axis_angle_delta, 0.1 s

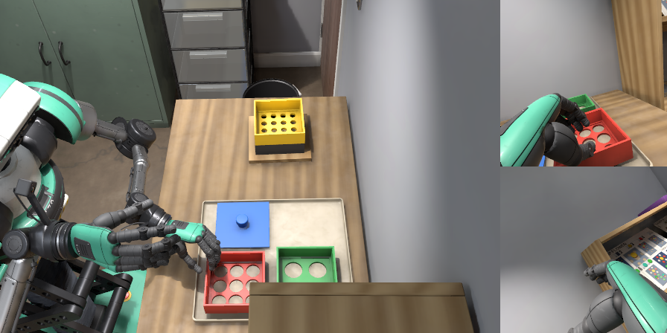R 518 -179 544, 77 63 -13, 62 -67 41, 96, tips 15 -12 123, 21 106 124, 4 106 125, -13 107 122, -28 104 102. L 503 -24 98, 48 -43 -76, -87 -16 -46, 24, tips 15 -27 125, 21 -66 125, 4 -66 126, -13 -67 122, -28 -69 109. Base. Camera 788 -606 1240, -16 61 -77, 98 18 -5

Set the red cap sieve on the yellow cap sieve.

right position: 0.0 0.1 0.0
left position: -0.1 -0.5 -1.0; rotation: 0.22 -0.34 -0.92 2.2; gripper: 2.3; thumb: 0.0 0.0 0.0; index: 0.0 0.0 0.0; ring: 0.0 0.0 0.0; little: 0.0 0.0 0.0
base: 0.0 0.0 0.0
